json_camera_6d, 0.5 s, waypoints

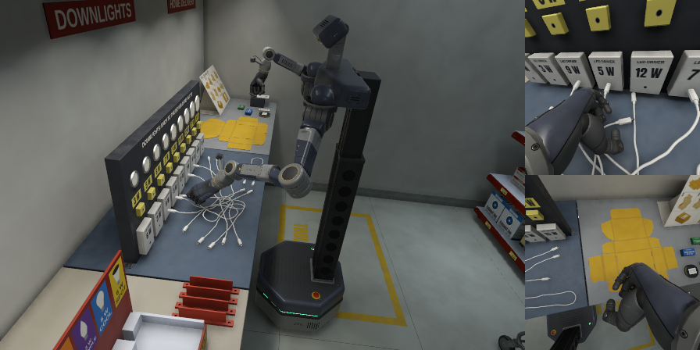R -22 -435 1821, 16 99 -3, -69 14 71, 10, tips 17 29 106, 18 65 108, 6 43 75, -10 41 66, -21 39 59. L -273 99 1409, -28 53 80, 89 -16 42, 19, tips 17 -22 107, 17 -69 108, 7 -43 74, -10 -40 66, -21 -39 60. Base. Camera 850, 8 -86 -50
{"right": {"position": [-0.022, -0.435, 1.821], "rotation": [-0.707, 0.093, -0.701, -0.689, 0.136, 0.712], "gripper": 0.010, "thumb": [0.017, 0.029, 0.106], "index": [0.018, 0.065, 0.108], "middle": [0.006, 0.043, 0.075], "ring": [-0.010, 0.041, 0.066], "little": [-0.021, 0.039, 0.059]}, "left": {"position": [-0.273, 0.099, 1.409], "rotation": [-0.353, -0.832, 0.429, 0.893, -0.162, 0.420], "gripper": 0.019, "thumb": [0.017, -0.022, 0.107], "index": [0.017, -0.069, 0.108], "middle": [0.007, -0.043, 0.074], "ring": [-0.010, -0.040, 0.066], "little": [-0.021, -0.039, 0.060]}, "base": [0.000, 0.000, 0.000]}

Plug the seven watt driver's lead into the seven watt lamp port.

{"right": {"position": [-0.022, -0.435, 1.822], "rotation": [-0.707, 0.093, -0.701, -0.689, 0.137, 0.712], "gripper": 0.009, "thumb": [0.018, 0.030, 0.106], "index": [0.017, 0.065, 0.108], "middle": [0.006, 0.044, 0.074], "ring": [-0.010, 0.041, 0.066], "little": [-0.021, 0.039, 0.060]}, "left": {"position": [-0.282, 0.100, 1.422], "rotation": [-0.339, -0.833, 0.437, 0.901, -0.154, 0.405], "gripper": 0.013, "thumb": [0.017, -0.026, 0.106], "index": [0.017, -0.066, 0.107], "middle": [0.007, -0.043, 0.074], "ring": [-0.010, -0.041, 0.066], "little": [-0.021, -0.040, 0.060]}, "base": [0.000, 0.000, -0.001]}
